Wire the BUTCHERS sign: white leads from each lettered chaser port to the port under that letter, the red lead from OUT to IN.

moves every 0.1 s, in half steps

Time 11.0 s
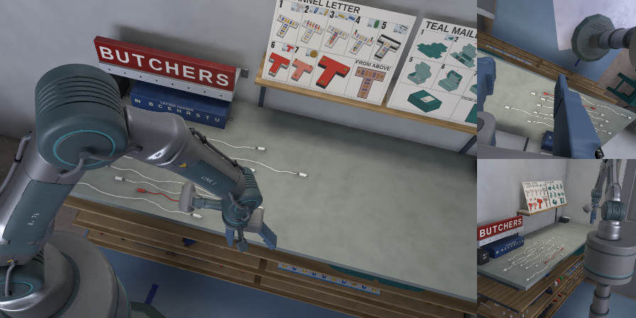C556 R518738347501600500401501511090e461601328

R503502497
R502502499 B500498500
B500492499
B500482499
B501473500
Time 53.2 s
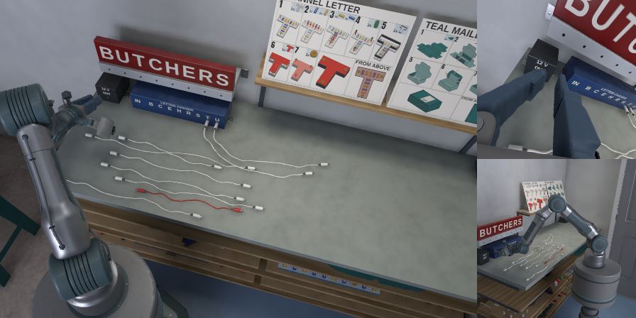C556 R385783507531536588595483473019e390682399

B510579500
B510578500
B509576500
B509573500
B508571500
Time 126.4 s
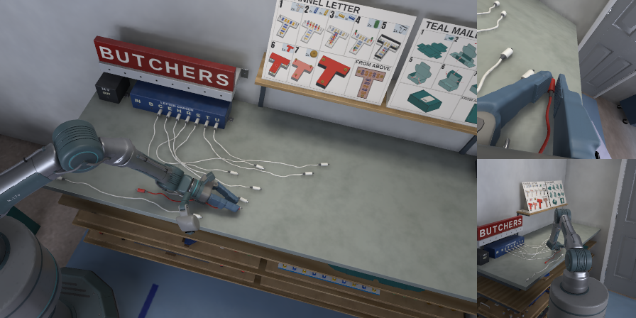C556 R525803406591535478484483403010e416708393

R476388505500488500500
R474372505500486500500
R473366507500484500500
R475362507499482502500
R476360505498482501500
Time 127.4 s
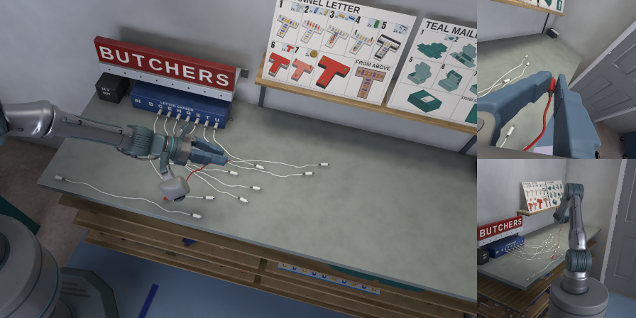C556 R510735411594535506514480403010e382661373

R448378528498478499500
R426398547500478500500
R409424561500478500500
R394454575498478499500
R391480580498478501500
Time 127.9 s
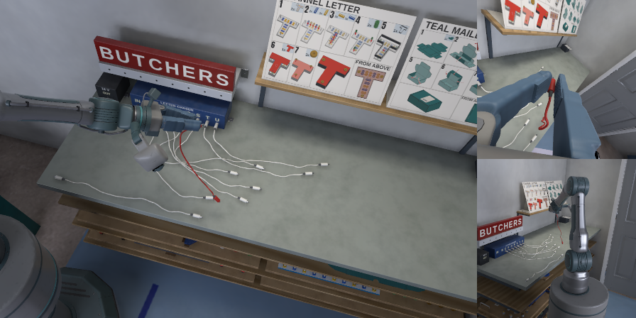C556 R488714425591534523531478407010e360650365

R387498586499476502500
R385504587499476502500
R385506587499476502500
R385506587498476501500
R385506587498476499500
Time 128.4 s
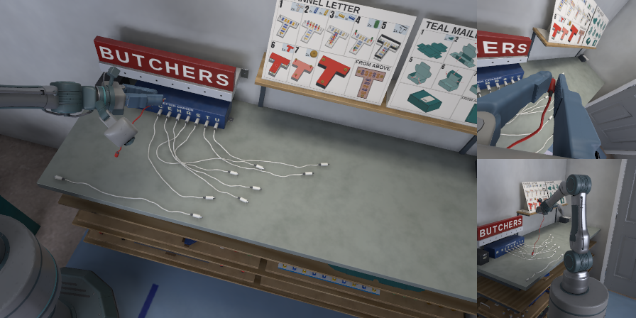C556 R459713447585535539549477416010e347647362

R385506587498476499500
R385504587500476500500
R385506587499474502500
R383504586499474502500
R383506586498476501500
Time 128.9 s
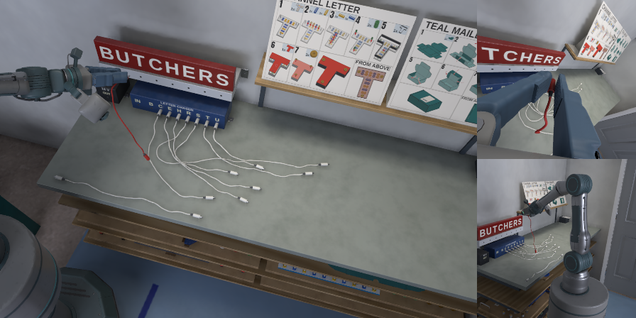C556 R430714469575536555564476427010e340646361

R382504588498476501500
R382506588498476501500
R382506588500476500500
R382506588500476500500
R382504588500476500500
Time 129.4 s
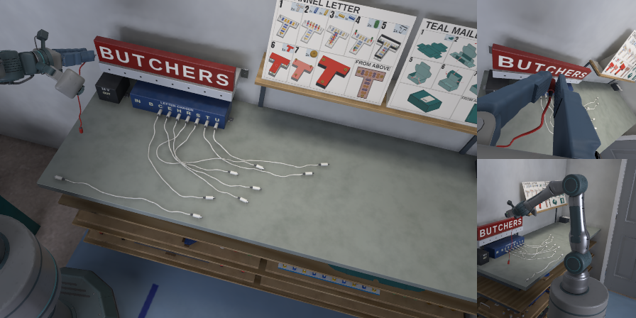C556 R400714491564537568577475441010e338646365

R383504586499476502500
R383504586499478502500
R383504586498478499500
R382504588498478499500
R383504586500478500500
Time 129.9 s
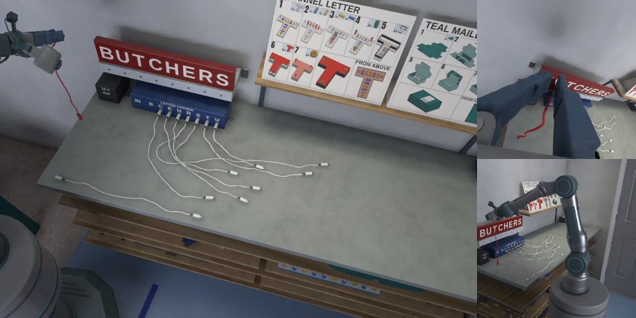C556 R373715511552538577585474455010e335648376

R383506586499478502500
R381508586499480502500
R383514586500480500500
R386522581500482500500
R399534573500484500500
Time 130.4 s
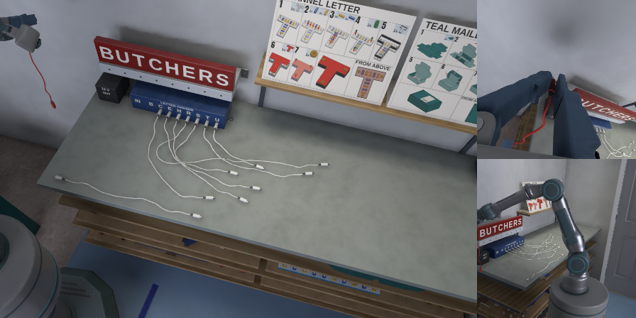C556 R341717534538539584592474471010e328654391

R412542564500486500500
R433548551500488500500
R449546537500492500500
R474530517
R490512505
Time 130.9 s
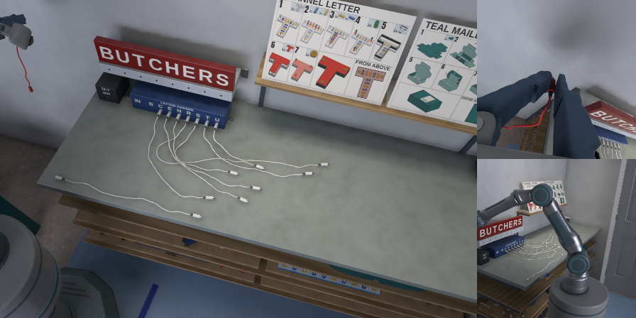C556 R327726544532539586594473477010e323661403

hold
R503502497499498502500
hold
hold
hold
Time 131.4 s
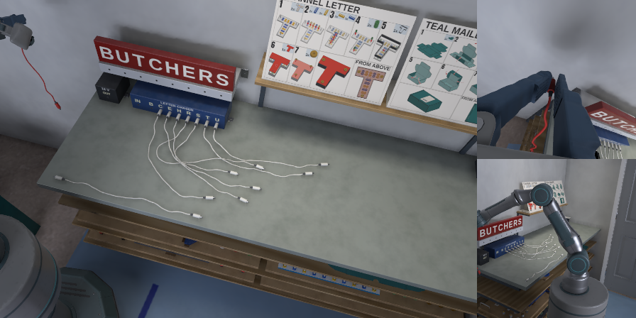C556 R327726544531539587594474478010e323661403

hold
R503500497
R503498497
hold
R503498497
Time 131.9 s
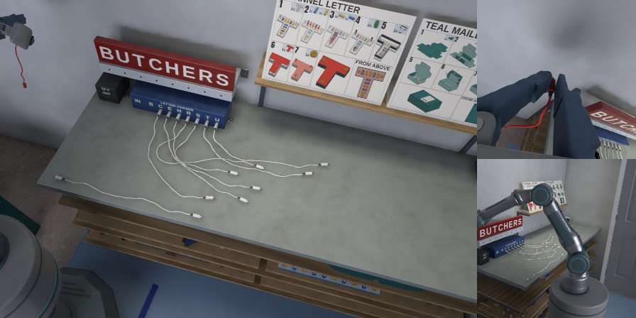C556 R327726544531540587594474478010e323661403

hold
hold
hold
hold
hold
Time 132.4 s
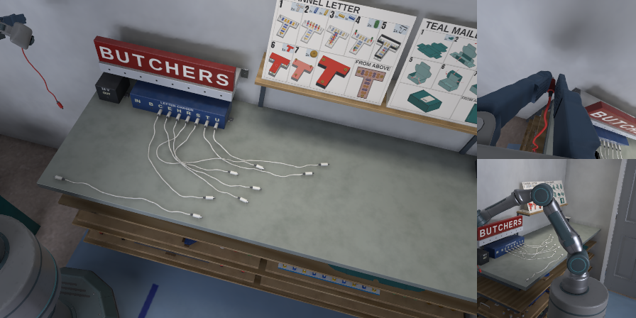C556 R328726544531539587594474478010e323661402

hold
B499495500
B498484500
B496470500
B494458500
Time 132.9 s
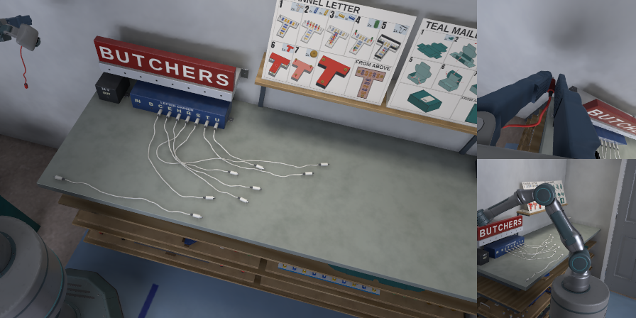C556 R333726543531539586594474478010e329661401

B493447500
B492439500
B491434501
B490432501
B491433500
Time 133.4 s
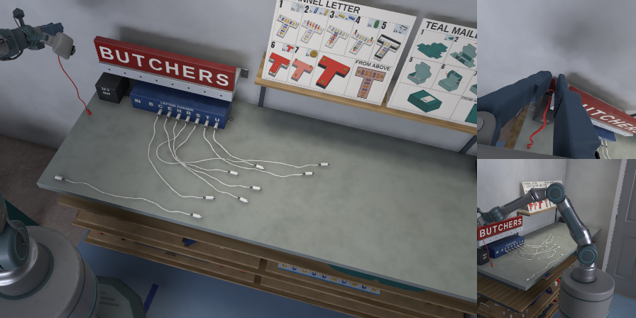C556 R366726534531539587594474478010e358661394

B491437500
B492444500
B493455500
B496467500
B498481500
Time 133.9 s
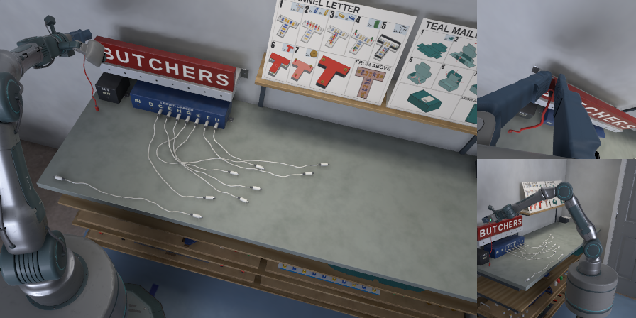C556 R388726529530540587594474479010e383660387

hold
hold
hold
hold
hold
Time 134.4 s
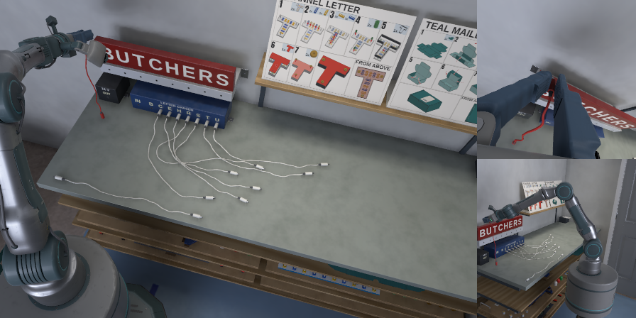C556 R389726528531540587594474478010e385661386

hold
hold
hold
hold
hold
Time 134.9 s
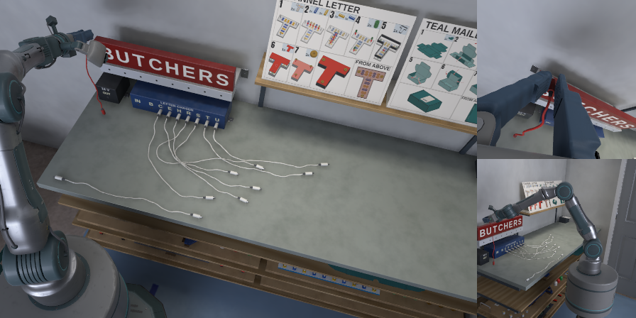C556 R389726528531540587594474478010e385660386

R499530483
R495560467
R494588442501502498500
R496598422
R497602403501502498500
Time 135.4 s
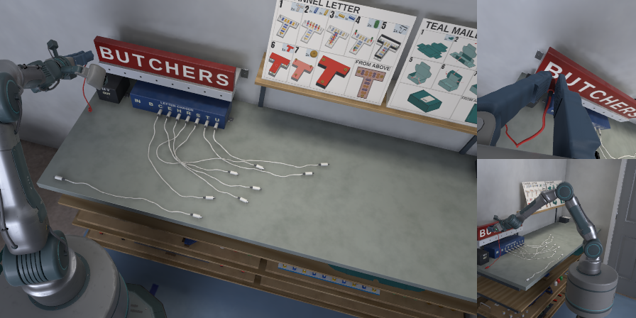C556 R388743517532539587594473478010e383660386

R500600396501502498500
R504600393501504498500
R511600393499504498500
R522602396499504498500
R533604403501504498500
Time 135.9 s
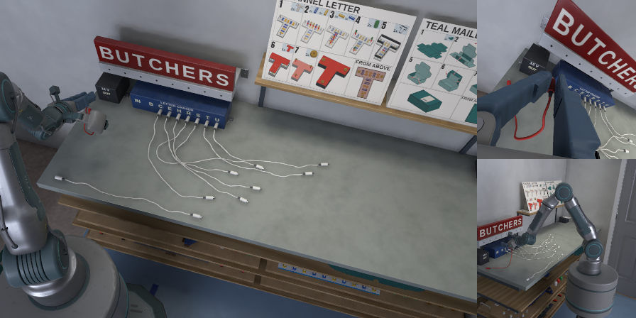C556 R390768491534538586593472476010e380661387

R547612424501504496500
R562614452501504496500
R576610495
R582600534501504498500
R579584571
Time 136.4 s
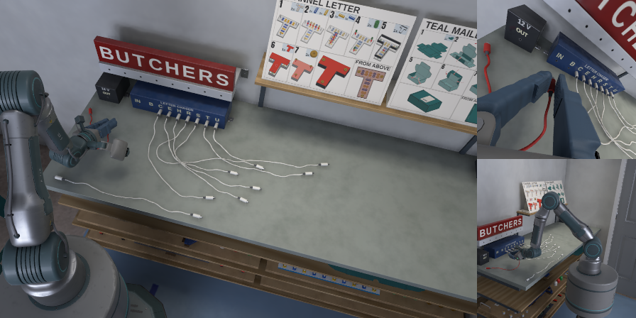C556 R407795488537536586592470473010e384677407

R570568589501504498500
R555550596
R540536589501502498500
R528522575
R518514559
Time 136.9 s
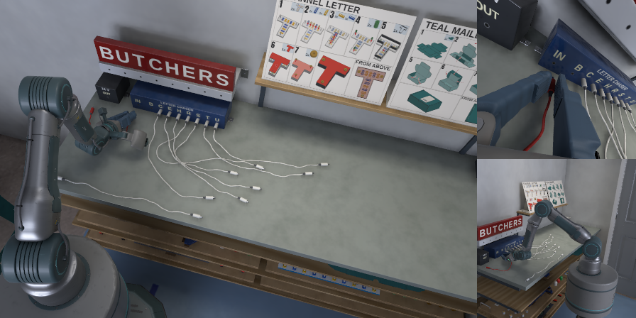C556 R419805510539535585591469471010e393693420

R509504534
hold
hold
hold
R500500500
hold
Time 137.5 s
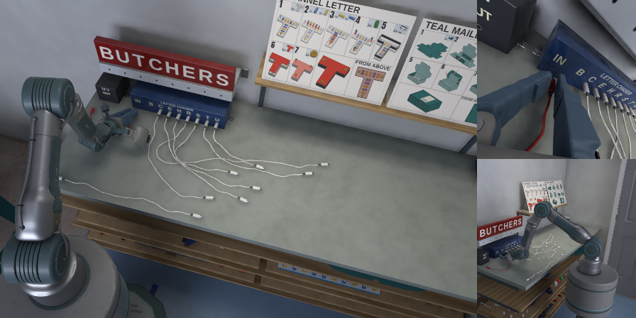C556 R419805513539535585591469471010e394695421

hold
hold
hold
R499500498
R496500499
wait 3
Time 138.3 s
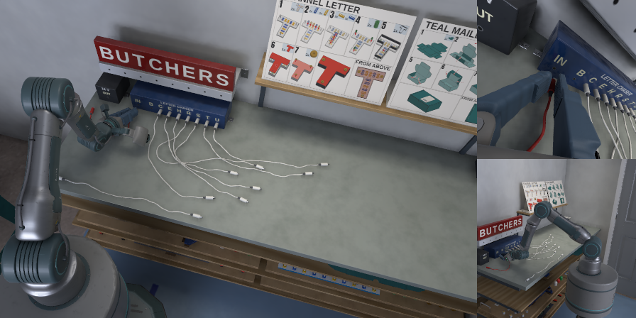C556 R419805513539535585591469471010e394695421

R501496511500496500500
R501492523500494500500
R503492526500494500500
R503496518
R505500512
